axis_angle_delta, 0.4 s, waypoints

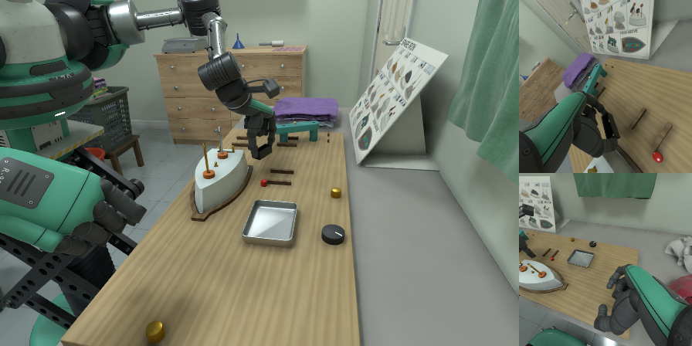R 419 -289 156, -17 57 -80, 98 1 -19, 19, tips 17 23 106, 17 71 107, 7 44 74, -10 40 66, -21 39 60. L 523 111 72, 1 2 -100, -37 -93 -2, 29, tips 14 -16 124, 16 -76 125, 6 -44 66, -10 -40 59, -21 -40 53. Base. Camera 669 -533 364, -21 85 -48, 98 21 -4

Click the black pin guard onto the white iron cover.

right position: 0.0 0.0 0.0; gripper: 1.9; thumb: 0.0 0.0 0.0; index: 0.0 0.0 0.0; middle: 0.0 0.0 -0.1; ring: 0.0 0.0 0.0; little: 0.0 0.0 0.0
left position: -2.7 -1.2 3.5; rotation: 0.00 0.00 -1.00 26.8; gripper: 1.4; thumb: 0.4 -3.3 -0.9; index: 0.3 3.1 -0.9; middle: 0.0 -0.1 -0.3; ring: -0.1 -0.2 -0.3; little: 0.0 -0.1 -0.2
base: 0.0 0.0 0.0
